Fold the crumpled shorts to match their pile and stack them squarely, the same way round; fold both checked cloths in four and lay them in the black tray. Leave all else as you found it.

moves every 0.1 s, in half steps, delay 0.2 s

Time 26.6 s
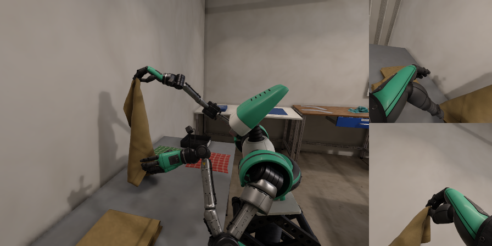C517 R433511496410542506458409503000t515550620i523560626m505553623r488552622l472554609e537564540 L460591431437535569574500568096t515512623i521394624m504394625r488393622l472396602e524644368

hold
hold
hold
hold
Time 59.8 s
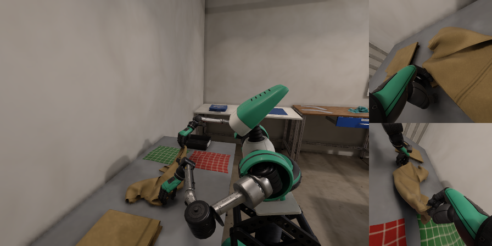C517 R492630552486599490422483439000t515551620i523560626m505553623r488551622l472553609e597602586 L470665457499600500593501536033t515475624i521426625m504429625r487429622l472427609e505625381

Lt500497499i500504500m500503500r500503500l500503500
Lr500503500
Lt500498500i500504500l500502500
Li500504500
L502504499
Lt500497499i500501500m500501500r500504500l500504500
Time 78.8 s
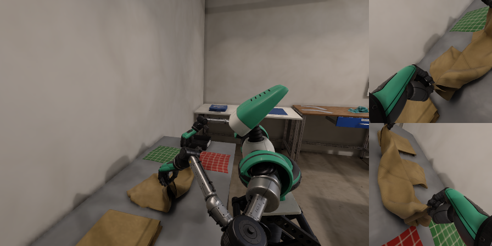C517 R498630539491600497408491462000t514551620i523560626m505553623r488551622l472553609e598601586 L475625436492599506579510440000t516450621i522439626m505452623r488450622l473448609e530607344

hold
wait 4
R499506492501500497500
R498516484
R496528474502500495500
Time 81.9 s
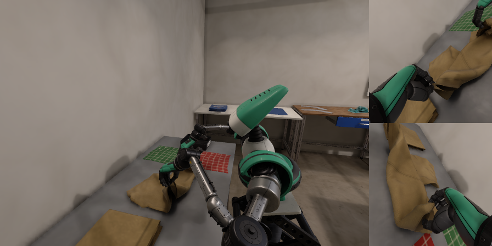C517 R497643527500600500408500462046t515519624i520580625m504580625r488575622l473577609e587608585 L476626436493600506579509440000t516450621i522439626m505452623r488450622l473448609e530607344

Rm500497500
Rm500497500
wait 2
R497486503499500498500
R493468505
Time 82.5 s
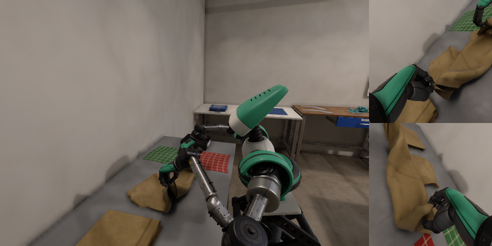C517 R497643527500600500408500462041t515519624i521575625m504575625r488575622l473577609e587608585 L476626436493600506579509440000t516450621i522439626m505452623r488450622l473448609e530607344

R489446509
R485434510500498500500
R482426514e473488498
R483428511500498500500
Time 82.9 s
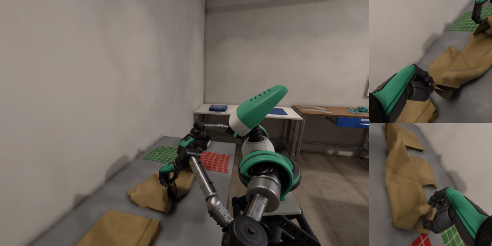C517 R495637528501600500408500462041t515519624i521574625m504575625r488575622l473577609e585608585 L476626436493600506579509439000t516450621i522439626m505452623r488450622l473448609e530607344

R485438510
R490456506m501499501
R495476504i499499500
hold
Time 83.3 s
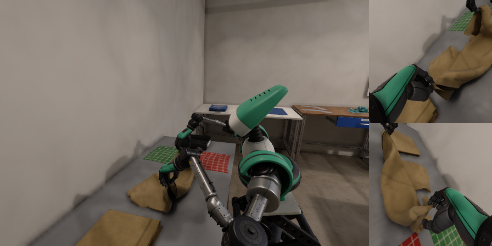C517 R492624530500600500408500460041t515519624i521574625m504575625r488575622l473577609e579606584 L476626436492600506579509440000t516450621i522439626m505452623r488450622l473448609e530607344

hold
Ri500500501
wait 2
R500498500m500500499
hold
Ri500500499
hold
Rm499501500
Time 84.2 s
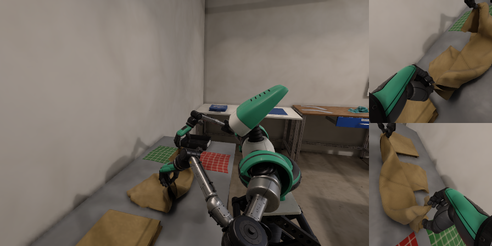C517 R491621531501600500408500460040t515519624i521574626m504574625r488575622l473577609e577606584 L476626436493600506579509439000t516450621i522439626m505452623r488450622l473448609e530607344

hold
hold
hold
Rm501500500
hold
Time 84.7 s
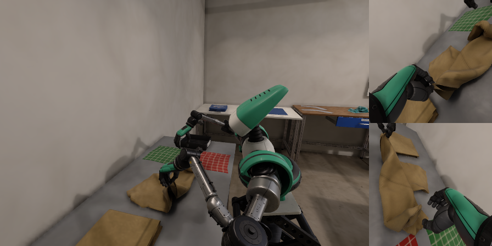C517 R491620531501600500408500460040t515519624i521574625m503575625r488575622l473577609e577606584 L476626436493600506579509439000t516450621i522439626m505452623r488450622l473448609e530607344

hold
hold
hold
hold
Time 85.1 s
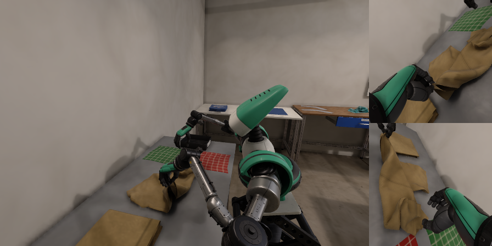C517 R491620531501600500408500460040t515519624i521574625m504575625r488575622l473577609e577606584 L476626436493600506579509439000t516450621i522439626m505452623r488450622l473448609e530607344

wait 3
B505500500
B513500500
B522500500
B526500500
B524500500
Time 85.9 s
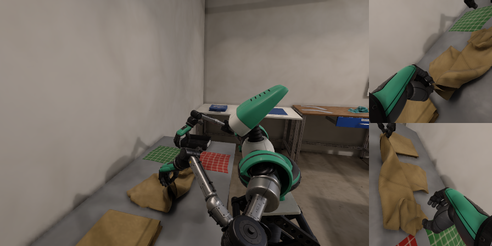C517 R490620531500600500408500460040t515519624i521574625m504575625r488575622l473577609e576606585 L475625436492600506579510440000t516450621i522439626m505452623r488450622l473448609e528607344

B516500500
hold
hold
hold
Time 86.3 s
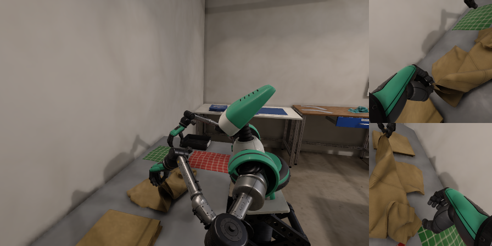C517 R480621533501600500408501460040t515519624i521574625m504575625r488575622l473577609e566606586 L464626438493600505579509439000t516450621i522439626m505452623r488450622l473448609e519607346

hold
hold
hold
hold
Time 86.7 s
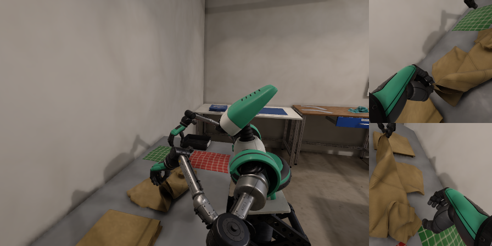C517 R481620533500600500408500460040t515519624i521574625m504575625r488575622l473577609e567606586 L465625438492600506579510439000t516450621i522439626m505452623r488450622l473448609e519607346

hold
hold
hold
R487500488
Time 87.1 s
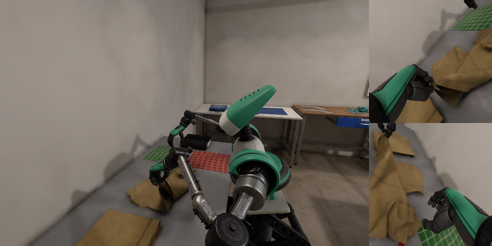C517 R480620533501600500408500460040t515519624i521574625m504575625r488575622l473577609e566606587 L465626438492600506579509439000t516450621i522439626m505452623r488450622l473448609e519607346

R472500473
R453502454
R441504444
R434506438
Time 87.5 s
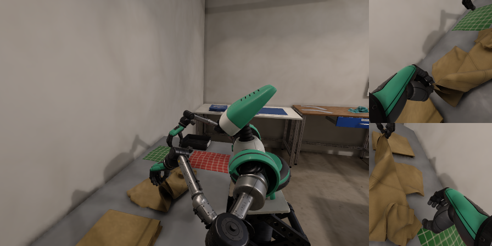C517 R478620531501600500408500460040t515519624i521574625m504575625r488575622l473577609e563606585 L465625438492600505579509440000t516450621i522439626m505452623r488450622l473448609e519607346

R434508438
R434510438
R434512438
R432516439501502502500
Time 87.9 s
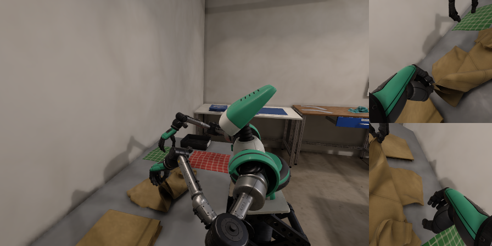C517 R467622521501600500408501460040t515519624i521574625m504575625r488575622l473577609e546609578 L465626438493600505579509440000t516450621i522439626m505452623r488450622l473448609e519607346

R433516441e441496450
R433518441
R432520443
R432522443
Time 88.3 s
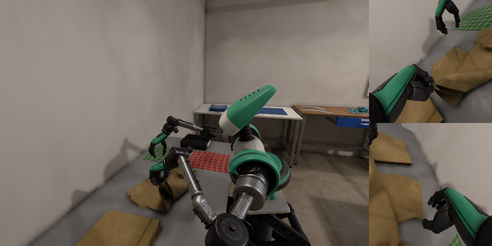C517 R452625507501600500408501461040t515519624i521574625m504575625r488575622l473577609e533609568 L465626438492600505579509440000t516450621i522439626m505452623r488450622l473448609e519607346

R432524443
R434530444
R436536448
R437542452
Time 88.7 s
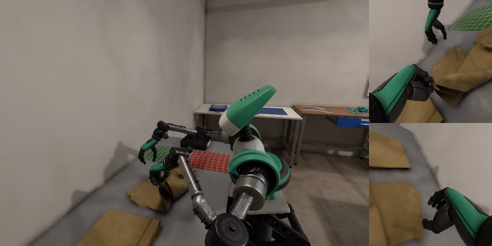C517 R438629496501600500408501461040t515519624i521574625m504575625r488575622l473577609e522609555 L465626438492600505579509440000t516450621i522439626m505452623r488450622l473448609e519607346

R437548452
R440552453
R443552456
R453544465
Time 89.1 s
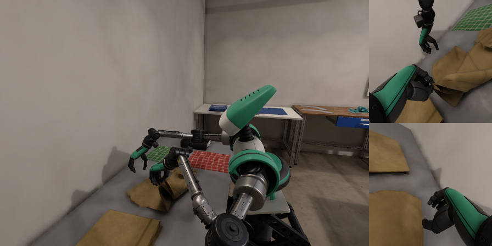C517 R425637485501600501408501461040t515519624i521574625m504575625r488575622l473577609e515610541 L465626438492600505579509440000t516450621i522439626m505452623r488450622l473448609e519607346

R464534476
R480518489
hold
hold
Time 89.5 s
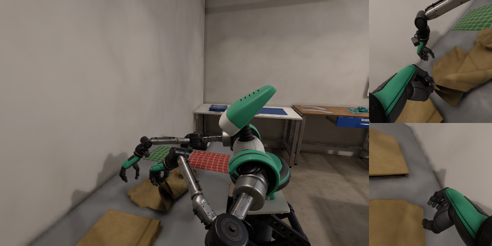C517 R416646478501600500408501461040t515519624i521574625m504575625r488575622l473577609e511610527 L465626438493600505579509439000t516450621i522439626m505452623r488450622l473448609e519607346

hold
hold
R503500492498494501500t500498500i500503500m500502500r500502500l500502500
R508500484498488501500
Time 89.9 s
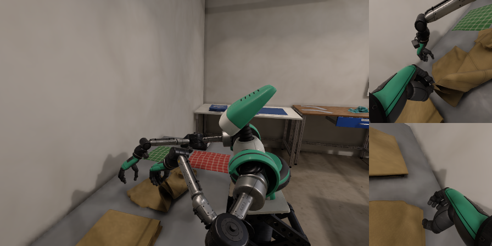C517 R415647477500600500408500461040t515519624i521574625m504575625r488575622l473577609e511610526 L465626438492600506579509439000t516450621i522439626m505452623r488450622l473448609e519607346

R516502474500478500500r500502500l500502500
R519504467500472500500
R520506464500468500500
R518508465500468500500
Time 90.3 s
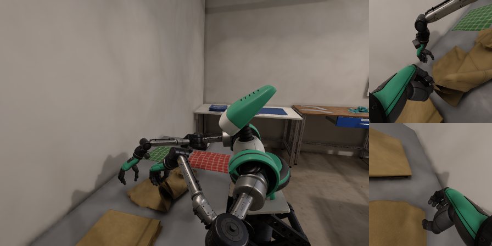C517 R416647474500600500411500454044t515517624i521577625m504577625r488577622l472579609e511611526 L465626438493600506579509439000t516450621i522439626m505452623r488450622l473448609e519607346

R517512467500468500500e498500486
R517516467498468501500e499496487
R518516471498468501500e497494488
R518518471500468500500e498494484
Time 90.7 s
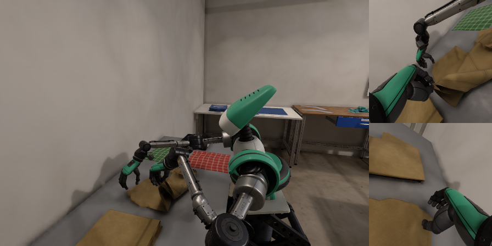C517 R420649467500600500424500435044t515517624i521577625m504577625r488577622l472579609e511612523 L465626438493600506579509440000t516450621i522439626m505452623r488450622l473448609e519607346

R518530471500470500500e498500479
R516542474500474500500e500506478
R514542481500480500500e500506485
R510536487500486500500e499504487
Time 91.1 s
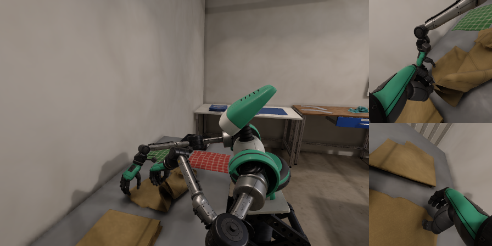C517 R423654461500600500440500420044t515517624i521577625m504577625r488577622l472579609e510611520 L465626438493600505579509440000t516450621i522439626m505452623r488450622l473448609e519607346

R504518494e499500492
R501506497
hold
hold
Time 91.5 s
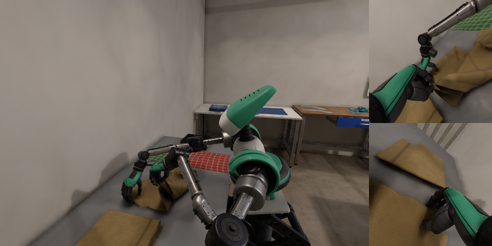C517 R425661458500600500449500414044t515517624i521577625m504577625r488577622l472579609e510612517 L465626438493600506579509439000t516450621i522439626m505452623r488450622l473448609e519607346

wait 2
R501502502
R501508502
R500512500500498500500
R500512500e499496496
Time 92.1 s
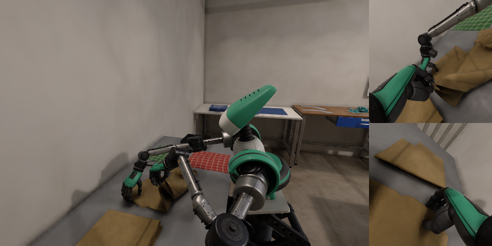C517 R425661458500600500449500414044t515517624i521577625m504577625r488577622l472579609e510612517 L465626438493600506579509439000t516450621i522439626m505452623r488450622l473448609e519607346

R500510500e499494498
R500510500
R502510499
R502512499
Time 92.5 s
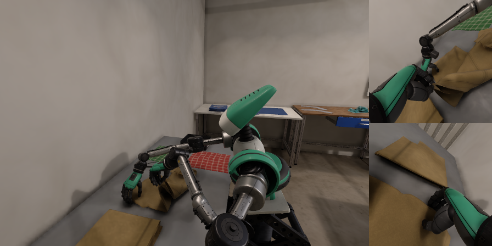C517 R425663459500600500449500414044t515517624i521577625m504577625r488577622l472579609e510612516 L465626438493600506579509440000t516450621i522439626m505452623r488450622l473448609e519607346

R500500500
R500498500
Rt501500501
hold
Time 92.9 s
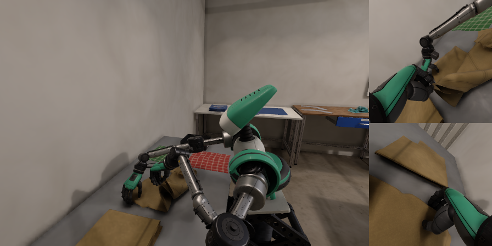C517 R425664458500600500450500414045t514517624i521577625m504577625r488577622l472579609e510612516 L465625438492600506579509439000t516450621i522439626m505452623r488450622l473448609e519607346

hold
hold
hold
R500502500
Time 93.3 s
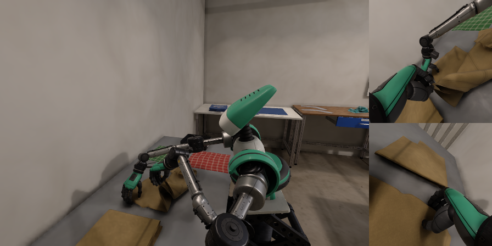C517 R425664458500600500449500414044t515517625i521577625m504577625r488577622l472579609e510612516 L465626438492600506579509439000t516450621i522439626m505452623r488450622l473448609e519607346

R500504500
hold
R500506500
Rt500499499
Rt500502499i500499500m500499500r500498500l500498500
Rt500504499r500495500l500495500
Rt501510499i500496500m500498500l500495500
Rt500502500i500498500m500498500r500499500l500499500
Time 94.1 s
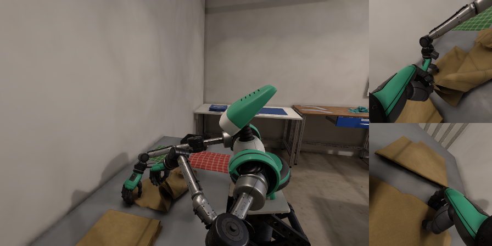C517 R425664458500600500449500414044t515517624i521576625m504576625r488576622l472578609e510612516 L465626438492600506579509439000t516450621i522439626m505452623r488450622l473448609e519607346

Rt501506500i500496500r500497500l500497500
R500506500t500508499i500495499m500497499r500496500l500497500
Rt501509499i500495499m500497499l500496500
Rt501516497i500492499m500494499r500497500l500497500
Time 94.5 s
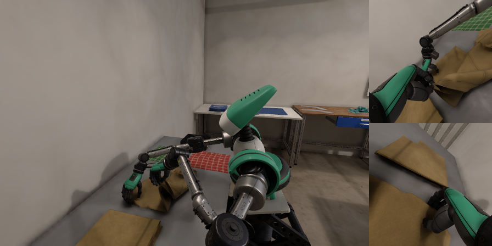C517 R425664458500600500449500414037t515522624i521573625m504574625r488572622l472574609e510612516 L465626438492600506579509439000t516450621i522439626m505452623r488450622l473448609e519607346

Rt502517496i500491498m500494499r500498500l500497500
Rt502520494i500489498m500493499r500497500l500497500
Rt501513496m500494499r500496500l500496500
R500502500t500503500i500497500m500496500r500495500l500495500
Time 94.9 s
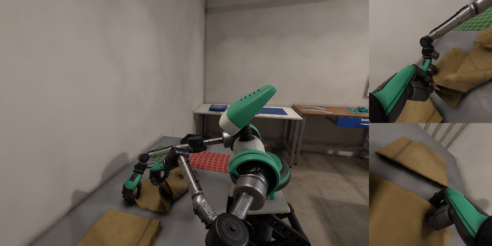C517 R425665458500600500449500414013t516538621i521563623m504568624r488568622l472570609e511612516 L465626438493600506579509439000t516450621i522439626m505452623r488450622l473448609e519607346

R500502500t499496502i500500501m500498501r500495500l500495500
R500504500t499493503i500501501r500496500l500496500
R500506500t499492503r500497500l500497500
Rt499493503i500502501m500500501r500497500
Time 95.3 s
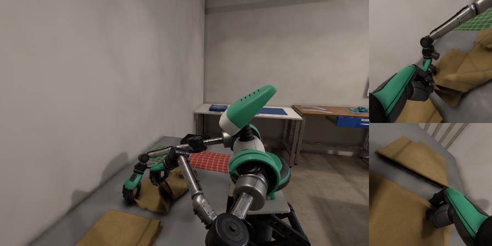C517 R425665458500600500449500414004t517542620i521560623m504563624r488562622l472564609e511613516 L465625438492600506579509440000t516450621i522439626m505452623r488450622l473448609e519607346

Rt499493503i500502501
Rt499492503i500503501m500501501r500500499
Rt499491503i500502501m500500501r500504500l500503500
Rt499495502r500499500l500499500
Rt500500501i500498500m500499500
R500508504t500508498i500493498m500497499
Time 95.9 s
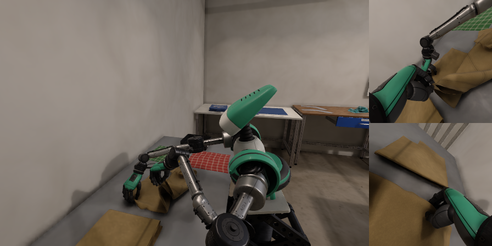C517 R425664458500600500449500414009t516538622i521562625m504563625r488562622l472563609e511613516 L465626438492600506579509440000t516450621i522439626m505452623r488450622l473448609e519607346

Rt501515495i499489497m500494498l501498500
R501506502t503523489i499486495m500492497r500498500
Rt503522489i499486495m500493497l500498500
Rt503522489r500498500l500498500
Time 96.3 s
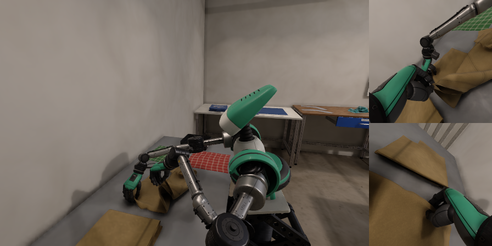C517 R425664458500600500449500414002t516543621i521559624m504560624r488559622l472560609e511613516 L465626438492600506579509439000t516450621i522439626m505452623r488450622l473448609e519607346

R500506500t503522489i500485495m500493498
Ri499485494r500498500
Rt503523488i499484494m500492497l500499500
Rr500498500l500498500
Rt503524488
hold
Ri500483494
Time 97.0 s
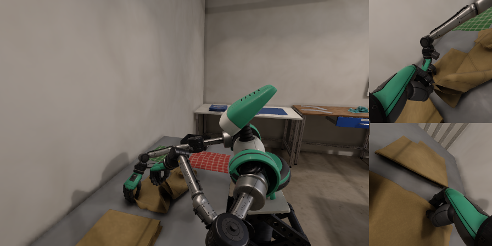C517 R425664458500600500449500414000t516543621i520559625m504558624r488555622l472557609e511613516 L465625438492600506579509439000t516450621i522439626m505452623r488450622l473448609e519607346

Rm501492497
hold
Ri498483493r500499500l500499500
Rt503525487
R500506500m500491496
R500494504500502500500 L499496498
R501480508498504501500 L499492496
R503456514498510501500m501492497r500499499e501480545 L500486496500502500500
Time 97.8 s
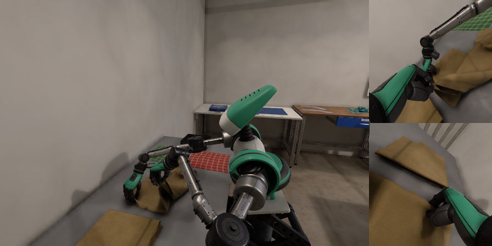C517 R425664458500600500449500414000t516543622i520558625m504558624r487554622l472555609e511613516 L465625438492600506579509439000t516450621i522439626m505452623r488450622l473448609e519607346

R506438519496512501500e502470553 L502482495
R510428524496514501500 L503478492500504500500
R510430526496514501500i500482493 L503476492
R510430526496514501500m500491496 L501476493
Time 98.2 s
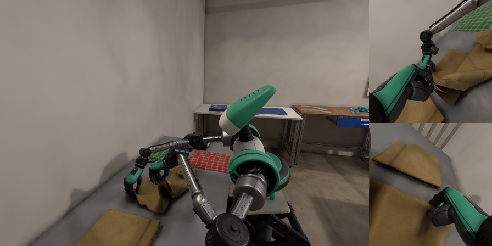C517 R426655461499600498444498417000t516543622i520558625m504558625r487554621l472555609e511609524 L465623437493600506578509439000t516450621i522439626m505452623r488450622l473448609e519606346

R510432526497514503500 L500476494499502498500
R514432529496516506500t503526487r500499500l500499500 L499476492500504500500
R515434533494516507500e519468557 L499474492503506503500
R517436536492516507500 L498472490505506507500
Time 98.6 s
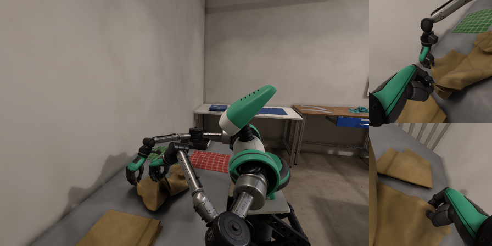C517 R428642467496600496436495424000t516543622i522558625m504558625r487553621l472555609e512604534 L465618435493600506577509437000t516450621i522439626m505452623r488450622l473448609e519605346

R519438536495514509500 L498470490507508506500
R519440537495514509500 L496472491506508504500
R520440539495514509500m501490496 L496472491506506504500
R522442543493516509500 L494472491504506505500
